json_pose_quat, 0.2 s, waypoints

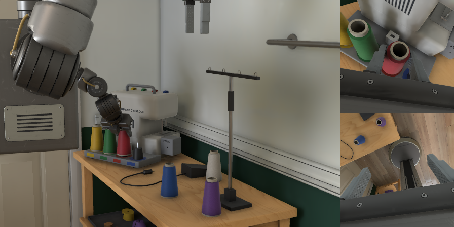R 456 27 539, 0 0 -100, 0 -100 0, 110. L 392 743 124, 40 65 -65, 85 -52 0, 42. Base. Camera 39 -1218 544, 26 95 -17, 96 -27 0
{"right": {"position": [0.456, 0.027, 0.539], "rotation": [0.000, 1.000, 0.000, 0.000], "gripper": 0.110}, "left": {"position": [0.392, 0.743, 0.124], "rotation": [0.207, -0.791, -0.445, -0.366], "gripper": 0.042}, "base": [0.000, 0.000, 0.000]}

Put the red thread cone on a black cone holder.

{"left": {"position": [0.391, 0.743, 0.117], "rotation": [0.206, -0.791, -0.444, -0.366], "gripper": 0.063}}
